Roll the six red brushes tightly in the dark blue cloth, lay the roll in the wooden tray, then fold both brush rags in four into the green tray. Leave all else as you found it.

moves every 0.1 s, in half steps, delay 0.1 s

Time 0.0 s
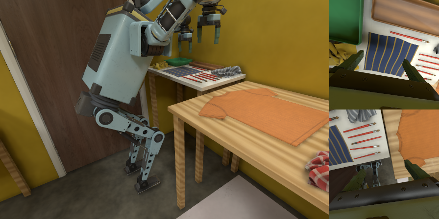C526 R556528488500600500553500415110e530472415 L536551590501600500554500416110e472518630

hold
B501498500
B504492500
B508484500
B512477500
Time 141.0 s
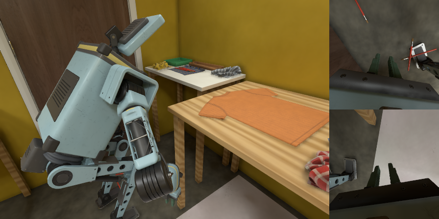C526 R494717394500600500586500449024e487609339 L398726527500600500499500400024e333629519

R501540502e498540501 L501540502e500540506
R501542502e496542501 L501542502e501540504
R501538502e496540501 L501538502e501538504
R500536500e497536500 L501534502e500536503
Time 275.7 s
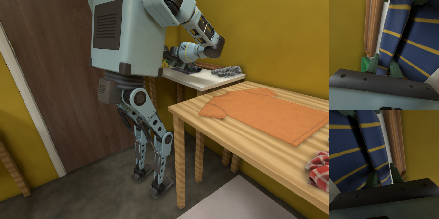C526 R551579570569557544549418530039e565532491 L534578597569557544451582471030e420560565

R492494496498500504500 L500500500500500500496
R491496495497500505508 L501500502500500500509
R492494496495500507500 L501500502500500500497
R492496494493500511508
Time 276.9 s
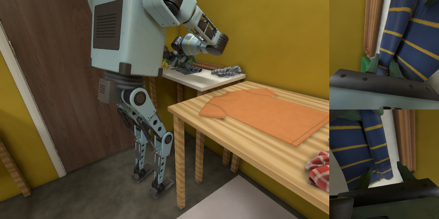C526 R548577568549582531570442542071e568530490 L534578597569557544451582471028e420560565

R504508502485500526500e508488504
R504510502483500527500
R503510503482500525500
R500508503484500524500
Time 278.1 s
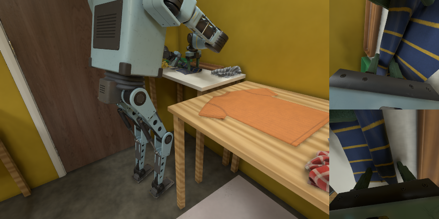C526 R549583569500600500585500553071e568527494 L534578597569557544451582471028e420560565

hold
R500504500
R503506500
R501506502
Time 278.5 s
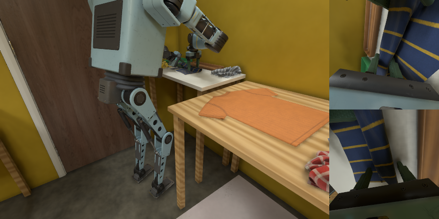C526 R549583569500600500585500553071e568527494 L534578597569557544451582471028e420560565

R500506500
R500506500
R502506499
R500504500
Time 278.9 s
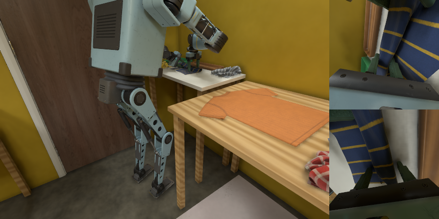C526 R549584569500600500585500553071e567527494 L534578597569557544451582471028e420560565

hold
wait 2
R500500500500500500497
R501500502500500500496
hold
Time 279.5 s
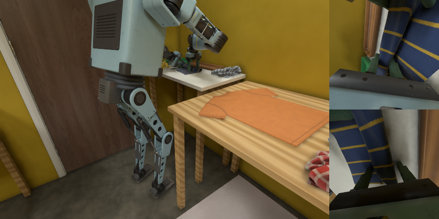C526 R549585569500600500585500553070e567527494 L534578597569557544451582471028e420560565

R501498502500500500497
hold
R500500500500500500497
hold
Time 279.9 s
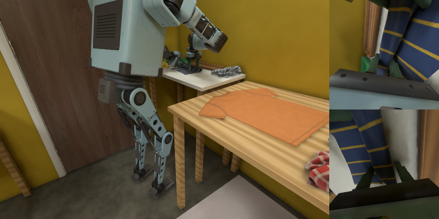C526 R549584569500600500585500553061e567527494 L534578597569557544451582471028e420560565

R501502502500500500497
R503500500
R503500500500500500497
hold
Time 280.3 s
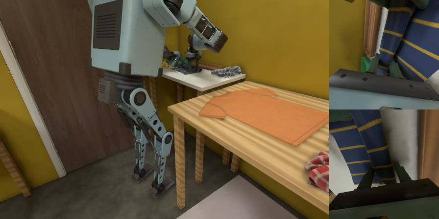C526 R550585569500600500585500553058e567527494 L534578597569557544451582471028e420560565

hold
R498500501500500500497
hold
R501500502
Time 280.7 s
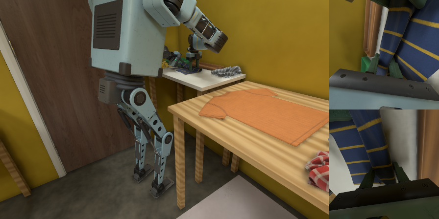C526 R550585569500600500585500553052e567527494 L534578597569557544451582471028e420560565

R503500500500500500497
hold
R500500500500500500497
R500500500
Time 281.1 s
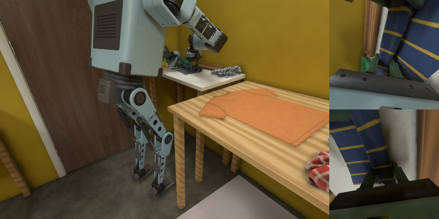C526 R550585569500600500585500553049e567527494 L534578597569557544451582471028e420560565

R501500502500500500497
hold
R501500502500500500497
hold
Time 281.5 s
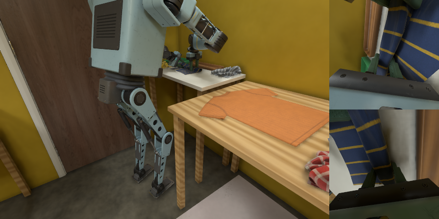C526 R550585569500600500585500553043e567527495 L534578597569557544451582471028e420560565

hold
R500500500500500500497
hold
hold
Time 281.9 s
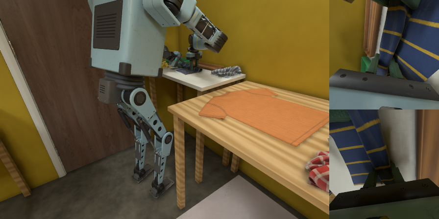C526 R550585570500600500585500553037e567527495 L534578597569557544451582471028e420560565

hold
R500500500500500500497
R503500500500500500496
hold
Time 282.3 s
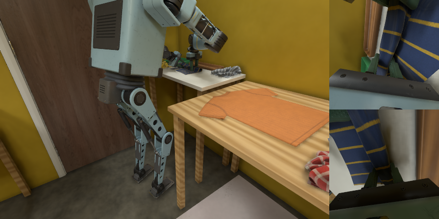C526 R550585570500600500585500553034e567527495 L534578597569557544451582471028e420560565

L500500500500500500497
R500500500500500500497
hold
R500500500500500500497 L500500500500500500497
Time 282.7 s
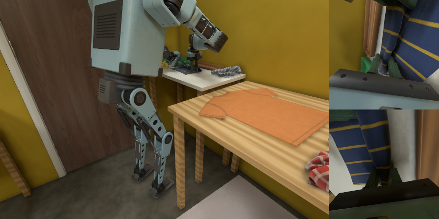C526 R551585570500600500585500553030e567527495 L534578597569557544451582471024e420560565

hold
hold
R500500500
hold
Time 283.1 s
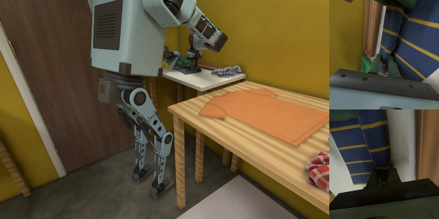C526 R551584570500600500585500553027e567527495 L534578597569557544451582471021e420560565

hold
hold
hold
L500496500500500500504
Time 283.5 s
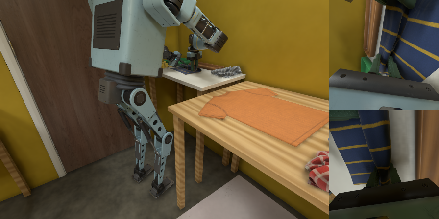C526 R551584570500600500585500553027e567527495 L534578597569557544451582471021e420560565

L499494498500500500510
L499492498498500501500
L497492497498500504507
L497492497497500505500
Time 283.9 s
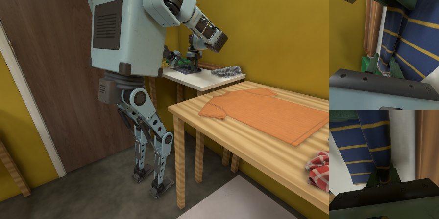C526 R551584570500600500585500553027e567527495 L534577597569558544450582470031e421560566

L497492497495500507508
L499492498496500508500
L500494500495500509507
L500496500492500512500
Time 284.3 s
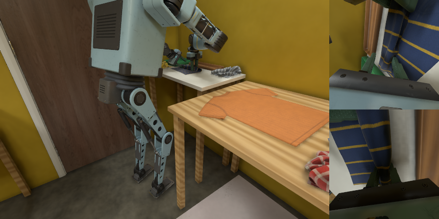C526 R551584570500600500585500553027e567527495 L534575596566562542446578468046e422559567

L501498502490500516508
L503498503489500517500
L504498502487500519507
L504500502487500519500
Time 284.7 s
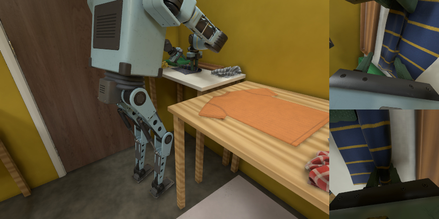C526 R551584570500600500585500553027e567527495 L534575597557573536437568462067e430557571

L503502503487500519500
L504506505487500522500
L505510503487500524500
L504512502485500526500
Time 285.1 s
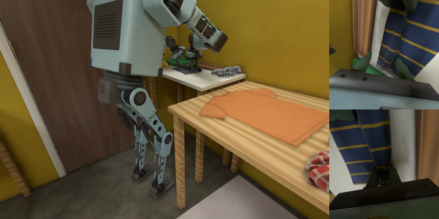C526 R551584570500600500585500553027e567527495 L535575597547583530429555457068e437555573

L504512502484500524500
L503510503484498524500
L503510503484498524500
L503510503484500524500
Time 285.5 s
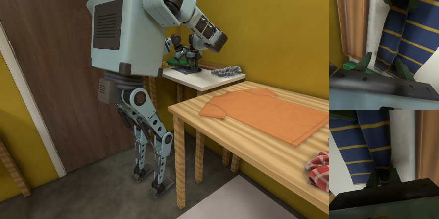C526 R551584570500600500585500553027e567527495 L536578598530594519420535451068e447550576

L503510500485500526500
L501510502485500526500
L501510502484500524500
L500508500487500519500
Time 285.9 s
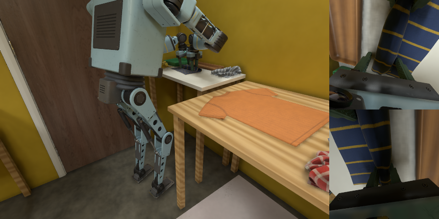C526 R551584570500600500585500553027e567527495 L536580598508599506415510448068e459543578

L500504500492500512500
L500502500495500507500
hold
hold
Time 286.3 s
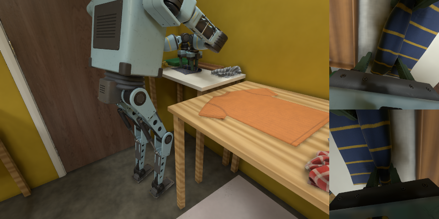C526 R551584570500600500585500553027e567527495 L536581598500600500415500447068e463540578

hold
L497506500
L496510498
hold
hold
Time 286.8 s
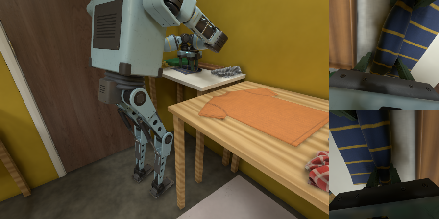C526 R551584570500600500585500553027e567527495 L536583598500600500415500447068e462541578

hold
R500500500500500500497 L500500500500500500497
R500500500500500500509 L500500500500500500496
R501500502500500500497 L501500502
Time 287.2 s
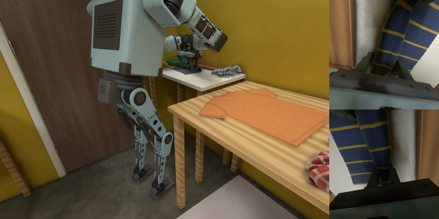C526 R551584570500600500585500553024e567527495 L536583598500600500415500447064e462541578

hold
R500500500
R500500500500500500497
hold
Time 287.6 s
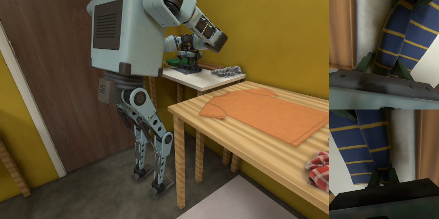C526 R551584570500600500585500553021e567527495 L536583598500600500415500447064e462540578

hold
R500500500500500500496 L502500499500500500497
R500500500500500500509 L502500499500500500496
hold
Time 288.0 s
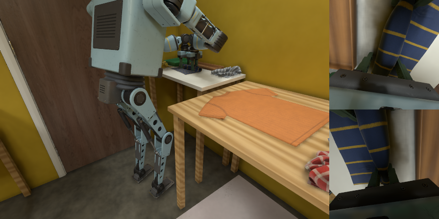C526 R551584570500600500585500553021e567527495 L536583598500600500415500447060e462540578

L500500500500500500497
R503502500 L501500502
L501500502500500500497
hold
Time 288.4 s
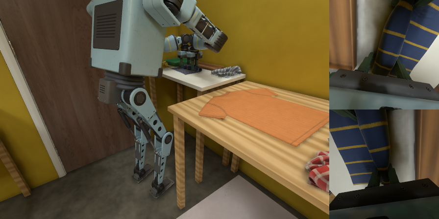C526 R551584570500600500585500553021e567527495 L536583598500600500415500447054e462540578

L500500500500500500497
R501500502 L501500502
L501500502500500500497
R501500502
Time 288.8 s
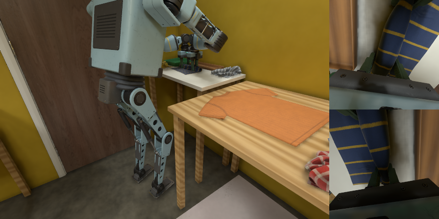C526 R551584570500600500585500553021e567526495 L536583598500600500415500447048e463540578

L501500502500500500497
R501500502
hold
hold
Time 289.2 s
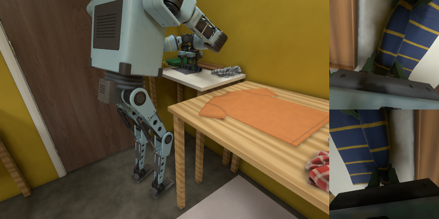C526 R551584570500600500585500553021e567526495 L537583598500600500415500447045e463540578

L500500500500500500497
L502500499500500500496
R503500500 L503500500
L501500502
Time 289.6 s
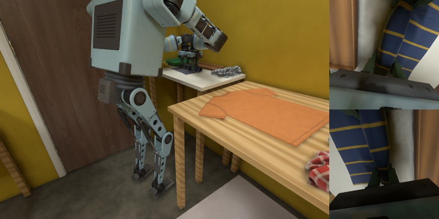C526 R551584570500600500585500553021e567526495 L537583598500600500415500447041e463540578

hold
L500500500500500500497
L500500500500500500496
hold
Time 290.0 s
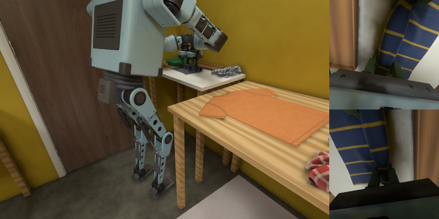C526 R552584570500600500585500553021e567526495 L537583598500600500415500447037e463540578

L501500502500500500497
R501500502
hold
hold
